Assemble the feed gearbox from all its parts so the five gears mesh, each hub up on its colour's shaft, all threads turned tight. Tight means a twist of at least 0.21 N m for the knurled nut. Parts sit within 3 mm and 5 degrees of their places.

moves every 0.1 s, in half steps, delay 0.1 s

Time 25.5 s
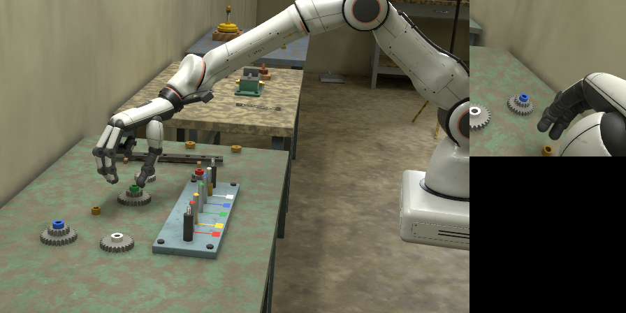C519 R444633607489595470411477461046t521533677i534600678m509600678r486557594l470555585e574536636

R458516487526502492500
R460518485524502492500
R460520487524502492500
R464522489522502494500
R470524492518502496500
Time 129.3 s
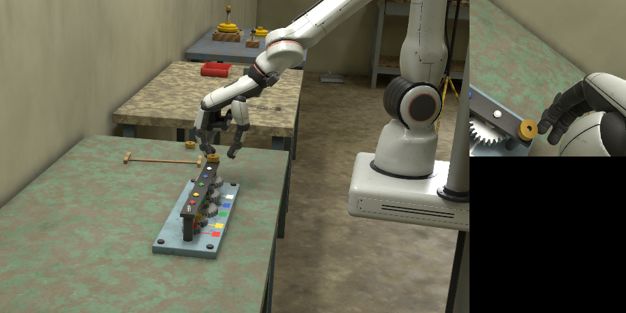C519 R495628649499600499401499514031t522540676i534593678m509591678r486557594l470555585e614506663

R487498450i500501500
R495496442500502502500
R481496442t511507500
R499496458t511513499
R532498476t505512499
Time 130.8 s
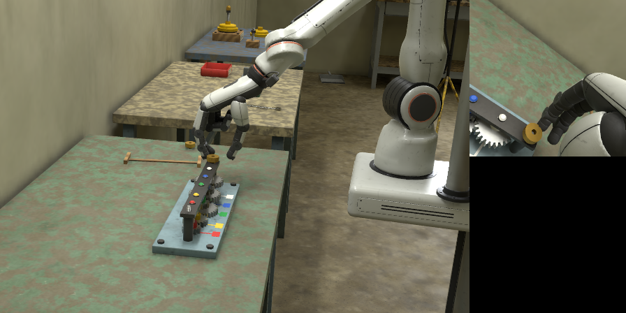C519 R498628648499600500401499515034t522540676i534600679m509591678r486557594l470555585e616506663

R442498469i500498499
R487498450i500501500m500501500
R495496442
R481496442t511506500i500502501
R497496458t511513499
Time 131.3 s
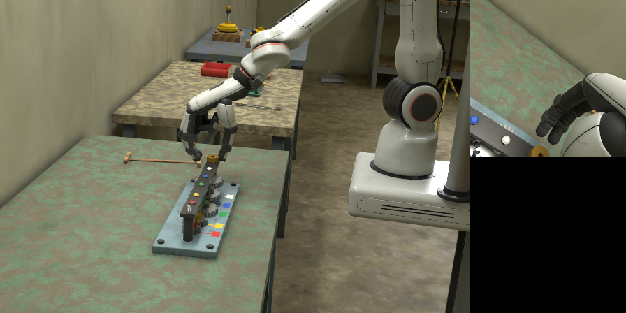C519 R489629641500600500401500515040t514530677i533591678m509592678r486557594l470555585e606507661

R532498476t506512498
R552498481t500502500
R548498483t497498500
R524500510
R499500544
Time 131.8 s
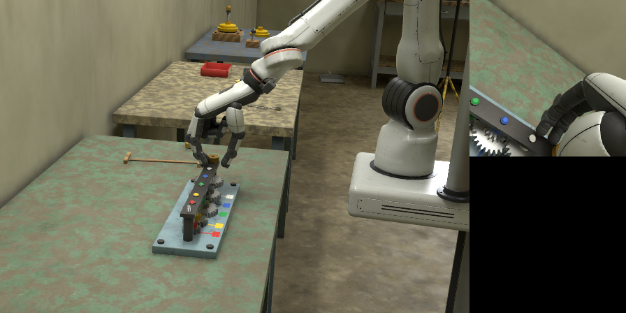C519 R495628632499600501401499515029t523542676i533593678m509592678r486557594l470555585e610507661

R495500564
R509502572
R523500566m499492498
R523500556i499495499m499495499
R478500530i499489498m500499500
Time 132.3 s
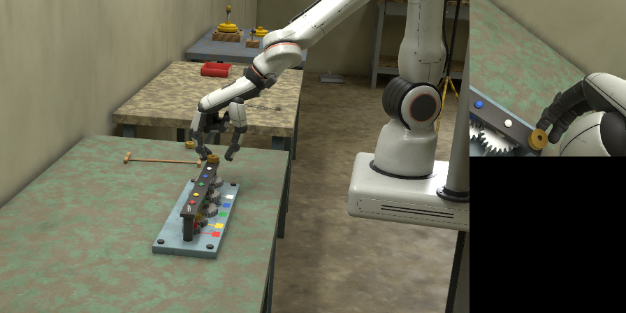C519 R496628646499600500401499514035t522540676i535602680m509593678r486557594l470555585e615506663

R430498499i499490497m500501500
R442500469i500498499
R491500454i500501500
R517494462
R520494478t510505500i500502501
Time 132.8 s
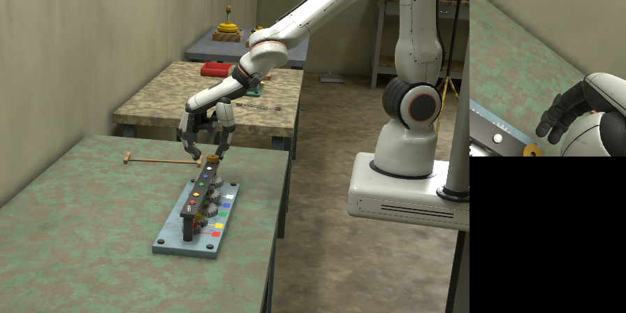C519 R489629645501600500401501515034t513536676i533591677m509593678r486557594l470555585e607507661

R512496492t510507500
Rt506506500
Rt503504500
hold
R502496504t499500499i500502500m500503500
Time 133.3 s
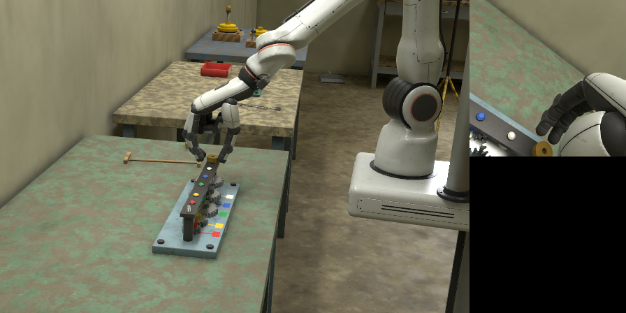C519 R492628641500600500401499515030t525541677i534593678m509593678r486557594l470555585e609507662

R500482508502502500500t499493499i500508500m500508500
R498468516506504502500t498485499i500513500m500513500
R496468534514508506500t497485500
R493478552520512508500t498491500
R491490562526514510500t498498500
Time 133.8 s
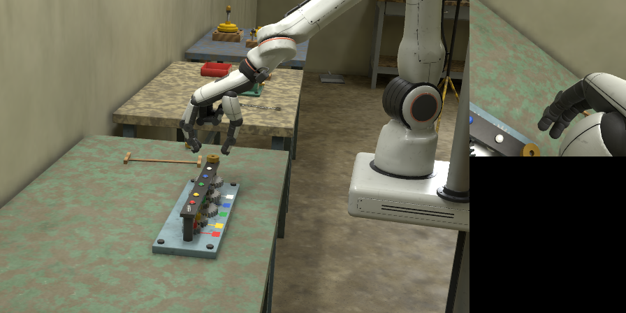C519 R491623646498600505402497518054t523529676i534604678m509604678r486557594l470555585e612507662

R489498564528516512500
R489504566528516514500
R489510570528516514500
R487514578528518516500
R485518584526520516500
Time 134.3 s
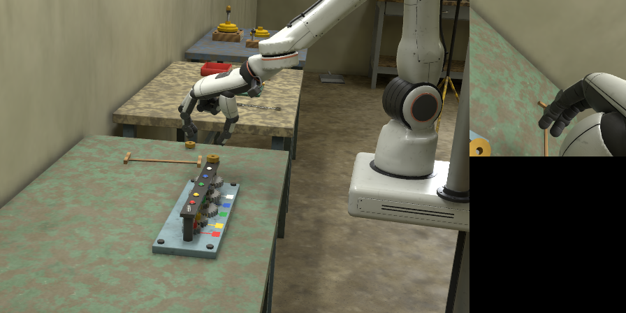C519 R487622665489595530407480530058t521526676i534606678m509606678r486557594l470555585e609507662

R485522592518522516500
R483522598508522514500
R483524604498524510500
R483524604490524508500
R483526600482522504500
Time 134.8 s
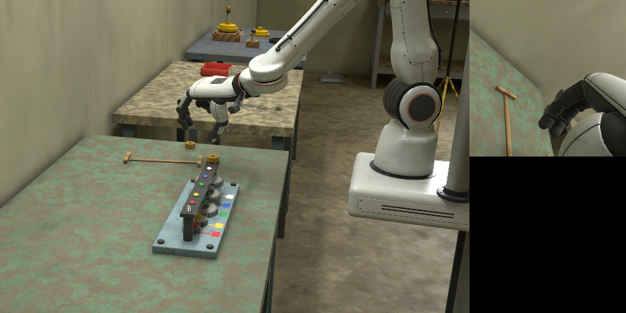C519 R482627690485590542418465545058t521526676i534606678m509606678r486557594l470555585e597508661

R483524596476520500500
R485522588472518498500
R485522582470516496500
R485522576472516496500
R487520568476514496500
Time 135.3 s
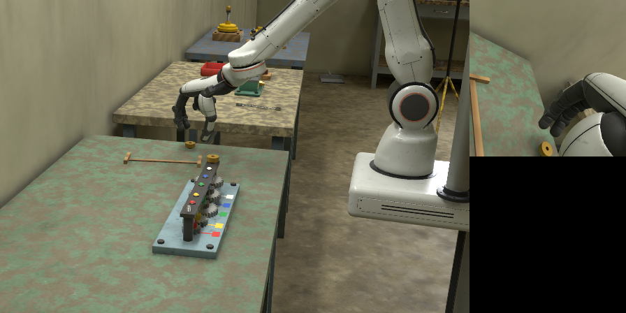C519 R478635714493597521427481566058t521526676i534606678m509606678r486557594l470555585e587511668

R487520562478512496500
R487520556480510496500
R491522546486510496500
R496520532492508498500
R500512516
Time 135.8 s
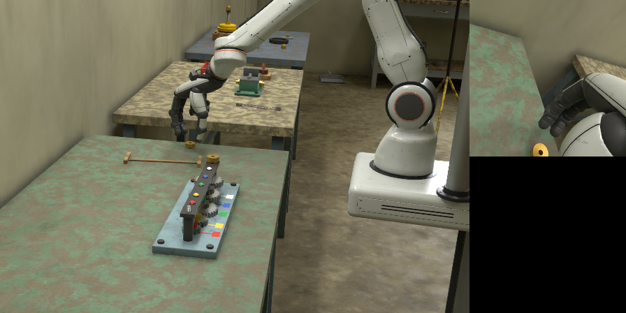C519 R475642729500600501435499576058t521526676i534606678m509606678r486557594l470555585e578516677

R502502506
hold
hold
R502512498t500503500i500497500m500498500
R504524498t500508500i500491500m500492500
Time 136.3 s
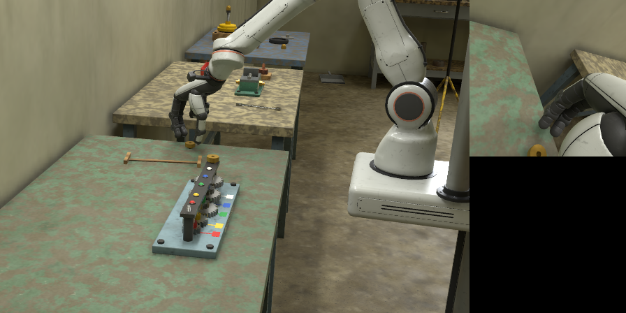C519 R475644731500600500436500577058t521526676i534606678m509606678r486557594l470555585e576517678

R504526498t500512500i500487500m500488500
R502520500t500511500i500487500m500488500
R502512500t500509501i500487500m500488500
Rt500509500i500494499m500488500
R504502498500502500500t500510500i500494500m500495500
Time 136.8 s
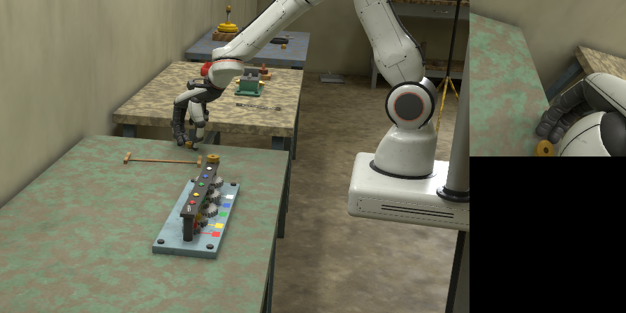C519 R475649731500600500436500577031t521539676i534591678m509592678r486557594l470555585e574518679

Rt500505500i500496500m500499500
Rt501505498i500497499m500498498r500500499l501500499
R502500500t501509497i499496498m500494497r500500496l501501496
R502484494502498500500t502514496i499495498m500491497
R502466480502496500500r500500496l501501496
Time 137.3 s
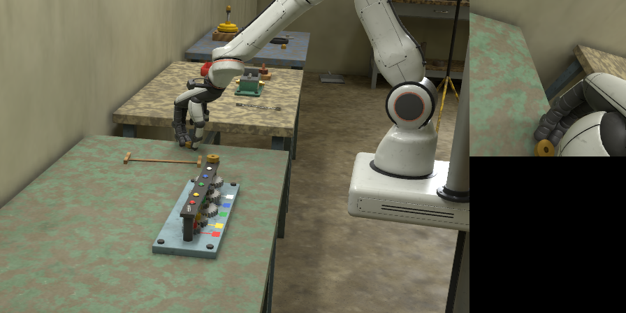C519 R475649730500600499437501578021t522543677i534584677m509588678r486557593l470555584e574518679

R503452452500492502500i499495499m499491497r500500496l501501496
R505450424500490500500t500508498i499497499m499493497r500500496
R505454408500488500500t500510497m499492497r500501496l500501497
R505462400500488500500t500512497i499496499m500492497r500501496l500501497
R505468398498488498500t500514496i500495499m500491497r500501496l500501497
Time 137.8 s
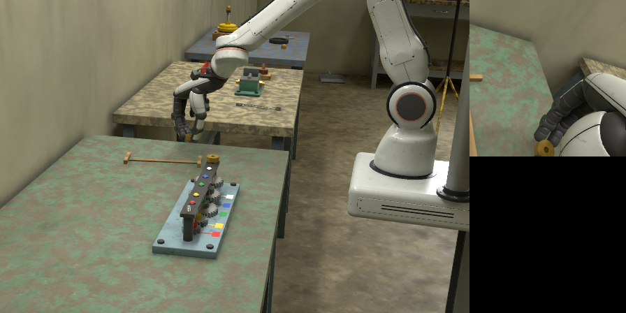C519 R475638715499600501431499573020t522543677i533583677m508587678r486558586l470557578e583513672

R506470394498488498500r499501496l500501497
R505474396498486498500r499501497l500501497
R505476396498486500500r499501497
R506478394498486500500
R505478396498486498500m500491496r500502499
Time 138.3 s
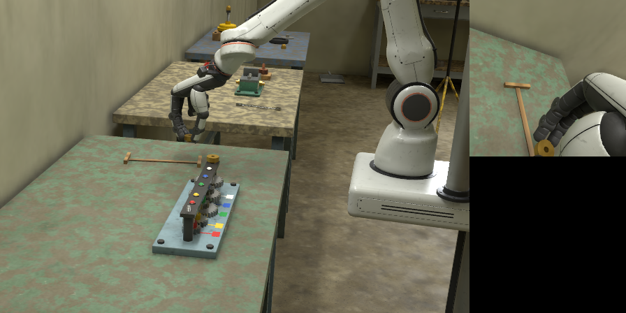C519 R476631688499600501423498564019t522544676i534582678m509587678r486559581l469559573e591510664

R505480398496486498500
R505482398496484498500
R505482396498484498500
R504482394498486500500
R504482394496486500500
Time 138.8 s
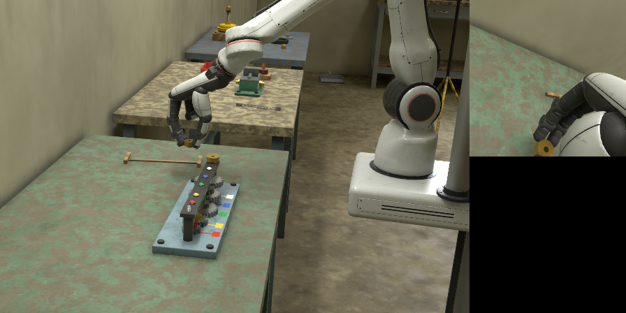C519 R477625659500600502415499553019t522544676i534582678m509587678r486560580l469559573e596509660

R505484398496484498500
R506486394498484498500
R506486394498484500500
R505488398498486500500
R505488396498486498500
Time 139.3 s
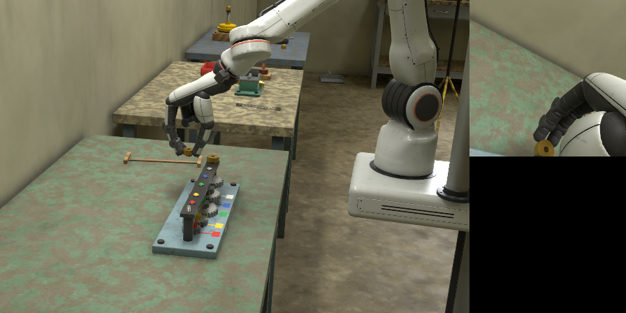C519 R477622631499600501409499541019t522544676i534582678m509587678r486560580l469559572e595509655

R505490396498486498500t499513497m499490496r500501499
R505490398496486500500
R505492396496486500500
R505494396498486500500
R505498398498486500500
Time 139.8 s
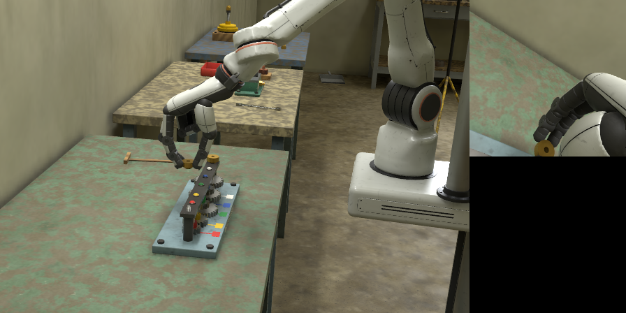C519 R478619602500600501404500529019t521543677i534582677m509587678r486561580l469559572e591511647

R505500400498488500500
R505506402498488500500
R505512410498488500500
R503518438498492500500
R503520462496494500500
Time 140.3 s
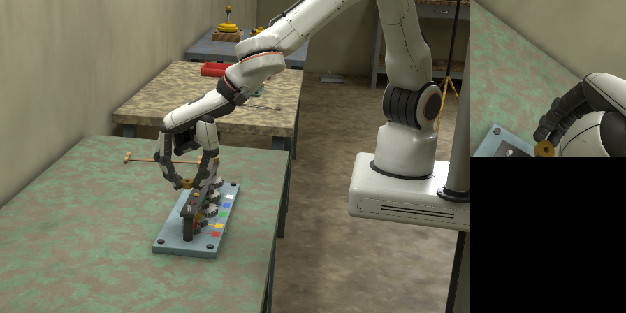C519 R479621574500600502402500518019t521543677i534582677m509587678r486561579l469559572e585516636

R502514484
hold
hold
hold
hold
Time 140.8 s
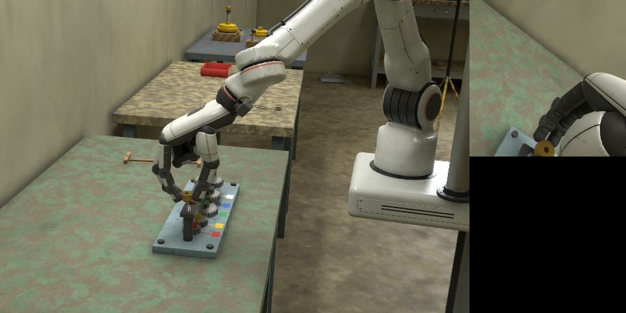C519 R479624569500600500401500515019t521543677i534582677m509587678r486561579l469559572e583518633

R502498500
R504500496
R504504492
R506504492
R506502492
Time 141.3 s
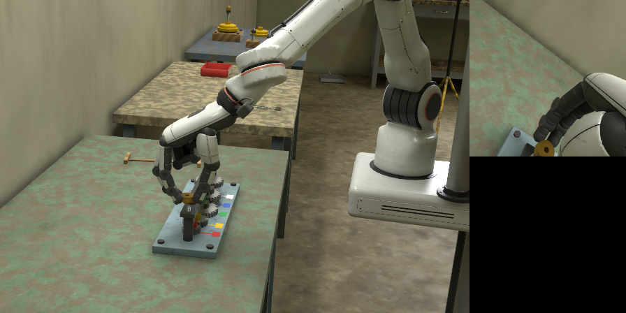C519 R480625568500600500401500515019t521543677i534582677m509587678r486561579l469559572e583518632

R504504494500500502500
R502508498
R502510502
R502510502
hold
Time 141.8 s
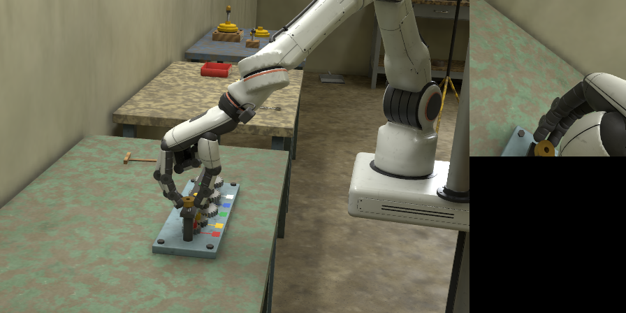C519 R480626566499600500401499515019t521543677i534581677m509587678r486561579l469559572e582519631

hold
Rt501514496i499499499
hold
Rt501512497m500492497
R502502504t500505499i500499500m500497499
R504504506t500499500i501500500m500501500
Ri500501500
R504502506500500498500t500498500i500502500m500502500
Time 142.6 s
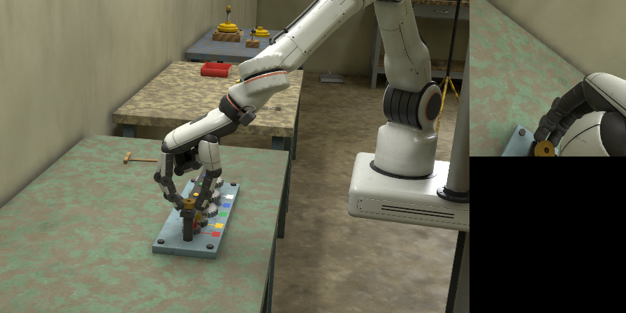C519 R480628566499600500401499515021t521542677i533581677m509587678r486561579l469559572e582519631

R514500514t500498500i500502500m500502500
R526498526t500496500i500504500m500504500r500500501l500500501
R535498541t500498500i499506500m500504500r500500504l501497504
R535500551500500500500t500501500i498501499r500499506l501497507
R492500534i497494498m500501500r500497510l500498505
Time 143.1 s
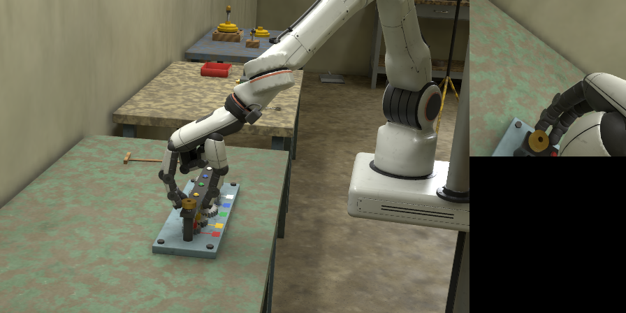C519 R484628571499600500401499515036t521538677i536599680m509592678r486561581l469558574e586516635

R436498505i498493498l500499503
R438500473i500498500r499500504l500500502
R483498454i501500500r500500503l501500502
R497494444l501500502
R483494440t510504500r500499502l501500502
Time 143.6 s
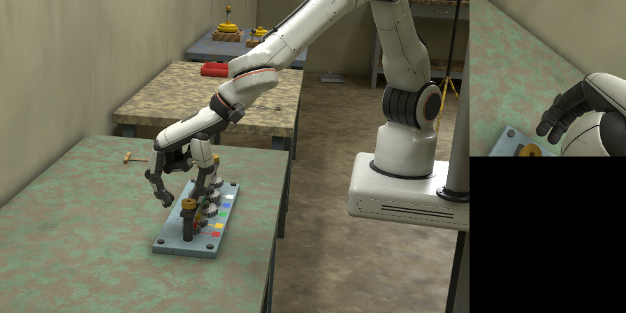C519 R477628571501600500401501515034t513537677i533592678m509593678r486559591l469556580e581519632

R497494452t513512499r500499502l500500503
R526496472t509516498
R550496481t501504499l500500503
R552496481t498499500
R530498504l501500501
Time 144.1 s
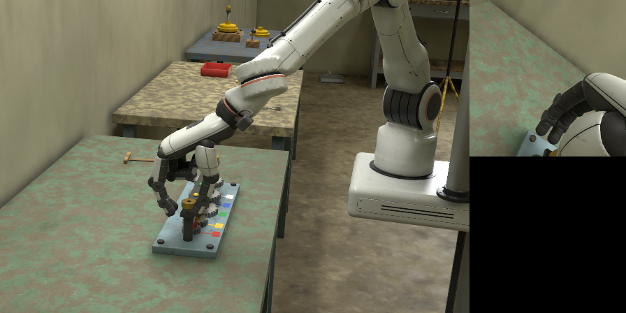C519 R481628560500600500401500515028t525543676i534593678m509593678r486557594l469556584e581521627

R503498538
R495498560t499499500
R505500570
R521500564m499491497
R525500558i499496500m499493498
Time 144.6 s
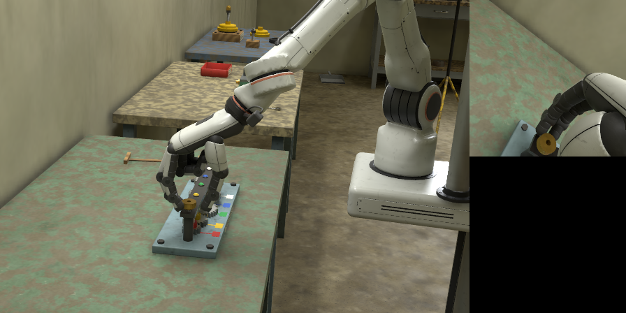C519 R483628568499600499401499514034t522541676i535596678m509596679r486557594l470556585e585517633

R487502536i498490498m500499499
R434498505i498489498m500501500
R438500473i499497499
R483500454i500501501m500501501
R497496444
